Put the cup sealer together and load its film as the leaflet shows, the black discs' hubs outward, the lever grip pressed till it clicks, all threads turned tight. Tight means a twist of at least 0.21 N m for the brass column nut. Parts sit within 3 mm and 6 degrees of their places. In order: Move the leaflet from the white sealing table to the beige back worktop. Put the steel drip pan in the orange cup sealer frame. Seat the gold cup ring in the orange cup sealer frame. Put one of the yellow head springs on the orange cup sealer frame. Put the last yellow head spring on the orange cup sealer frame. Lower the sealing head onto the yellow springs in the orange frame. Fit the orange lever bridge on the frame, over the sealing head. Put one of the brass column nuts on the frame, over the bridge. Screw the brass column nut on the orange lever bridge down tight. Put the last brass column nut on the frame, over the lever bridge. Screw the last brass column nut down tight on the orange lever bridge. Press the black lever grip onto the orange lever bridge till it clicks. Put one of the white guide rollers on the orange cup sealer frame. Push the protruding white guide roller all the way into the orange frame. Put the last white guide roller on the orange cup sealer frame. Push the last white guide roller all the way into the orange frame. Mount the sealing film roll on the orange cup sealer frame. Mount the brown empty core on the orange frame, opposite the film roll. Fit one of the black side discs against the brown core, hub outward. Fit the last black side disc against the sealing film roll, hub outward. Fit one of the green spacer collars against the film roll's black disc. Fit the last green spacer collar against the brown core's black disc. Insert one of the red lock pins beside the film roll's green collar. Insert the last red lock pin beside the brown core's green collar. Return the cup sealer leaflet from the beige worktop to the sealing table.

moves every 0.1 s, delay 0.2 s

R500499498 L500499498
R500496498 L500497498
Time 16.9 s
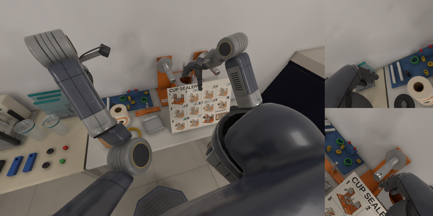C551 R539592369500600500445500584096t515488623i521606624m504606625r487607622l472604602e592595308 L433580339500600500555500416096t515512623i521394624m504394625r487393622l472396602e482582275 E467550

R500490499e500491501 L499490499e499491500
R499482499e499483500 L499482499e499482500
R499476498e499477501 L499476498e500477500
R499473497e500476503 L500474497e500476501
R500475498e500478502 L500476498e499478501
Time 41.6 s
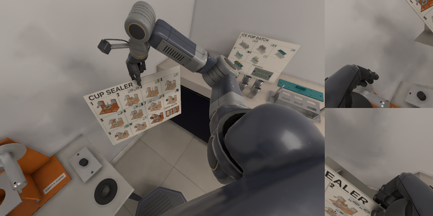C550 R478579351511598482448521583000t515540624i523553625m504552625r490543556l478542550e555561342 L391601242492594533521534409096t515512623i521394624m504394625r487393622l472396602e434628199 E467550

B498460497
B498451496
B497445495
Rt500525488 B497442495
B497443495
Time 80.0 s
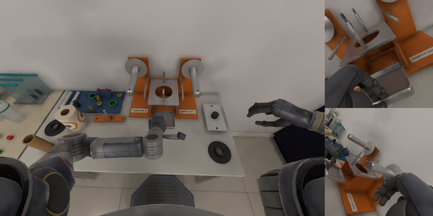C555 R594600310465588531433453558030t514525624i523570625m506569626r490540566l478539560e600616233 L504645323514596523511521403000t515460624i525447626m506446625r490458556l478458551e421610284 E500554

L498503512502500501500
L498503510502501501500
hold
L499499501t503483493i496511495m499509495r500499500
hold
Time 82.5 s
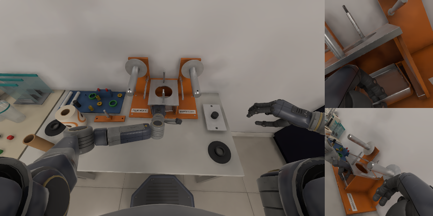C554 R594600310465588531434453558030t514525624i523570625m506569626r490540566l478539560e600616234 L505657357513589543511541410000t515461624i523448625m506448623r490457556l478458551e426608291 E500554

hold
L499502499
L499500495500501500500
L499500494500504500500
L499500493500507500500
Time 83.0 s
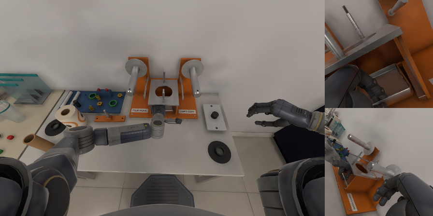C555 R594600310464588530434453558030t514525624i523570625m506569626r490540566l478539560e600616233 L504657356513589543511541410000t515461624i523448626m507447624r490457556l478458551e425608290 E500554

L498499494500508500500
L498500497500508499500e488492502
L499501499
L499503499500502500500
hold
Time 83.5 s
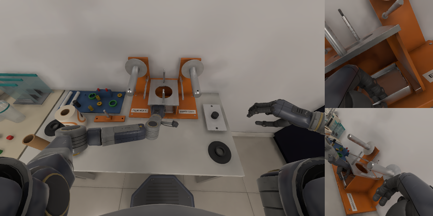C555 R594600310465588531433453558030t514525624i523570625m506569626r490540566l478539560e600616233 L504657355519589541500541409000t516461624i523447626m507447625r490457556l478458551e420605290 E500554

L499500499501500500500
hold
hold
L499500504
L499500508
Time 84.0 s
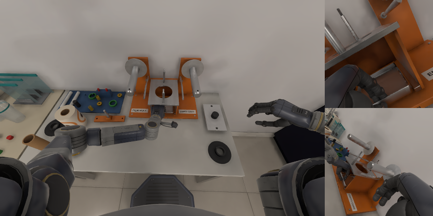C555 R594600310465588531433453558030t514525624i523570625m506569626r490540566l478539560e600616233 L504658355519589541499542409000t516460624i523447626m507447625r490457556l478458551e420605289 E500554

L499500508
L499500506
L498500504
hold
hold
